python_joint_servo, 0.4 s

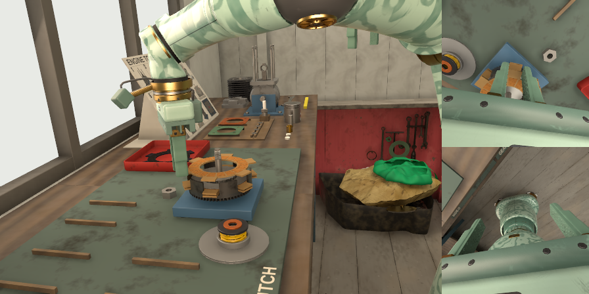R joints 144 25 -98 113 -87 102 -128, 407 -64 1023, 0 0 -100, 0 -100 0, 110. L joints 4 103 1 99 128 -93 99, 445 531 857, 0 1 -100, 88 -47 -1, 23. Torso joints 185. Base. Camera -60 895 1081, 70 -65 -30, -69 -72 -7
right.servo_j([2.517, 0.439, -1.717, 1.979, -1.515, 1.788, -2.232])
right.gripper.move(0.110)
left.servo_j([0.068, 1.792, 0.026, 1.731, 2.229, -1.621, 1.730])
left.gripper.move(0.023)
torso.move(0.185)
base.move(0.000, 0.000, 0.000)

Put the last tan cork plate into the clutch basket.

left.servo_j([0.043, 1.785, 0.035, 1.733, 2.212, -1.602, 1.727])
left.gripper.move(0.000)
